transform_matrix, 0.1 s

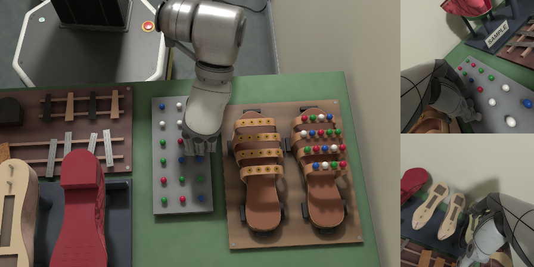R 630 55 302, 0 0 -100, 100 0 0, 104, tips 9 -10 133, 25 112 135, 7 113 135, -11 113 131. L 550 438 14, 7 -1 -100, -99 12 -7, 0, tips 18 -41 123, 19 -62 124, 7 -47 80, -11 -44 71. Base. Camera 862 483 839, -37 -5 -93, -9 100 -2
right matrix: 0.000 1.000 -0.002 0.630 1.000 0.000 -0.002 0.055 -0.002 -0.002 -1.000 0.302; gripper: 0.104; thumb: 0.009 -0.010 0.133; index: 0.025 0.112 0.135; middle: 0.007 0.113 0.135; ring: -0.011 0.113 0.131
left matrix: -0.123 -0.990 0.073 0.550 -0.992 0.123 -0.008 0.438 -0.001 -0.073 -0.997 0.014; gripper: 0.000; thumb: 0.018 -0.041 0.123; index: 0.019 -0.062 0.124; middle: 0.007 -0.047 0.080; ring: -0.011 -0.044 0.071
base: 0.000 0.000 0.000

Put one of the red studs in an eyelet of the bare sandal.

right matrix: 0.000 1.000 -0.002 0.630 1.000 0.000 -0.002 0.056 -0.002 -0.002 -1.000 0.301
left matrix: -0.123 -0.990 0.072 0.551 -0.992 0.123 -0.008 0.439 -0.001 -0.073 -0.997 0.014; thumb: 0.019 -0.046 0.120; index: 0.020 -0.058 0.121; middle: 0.007 -0.047 0.076; ring: -0.011 -0.044 0.068
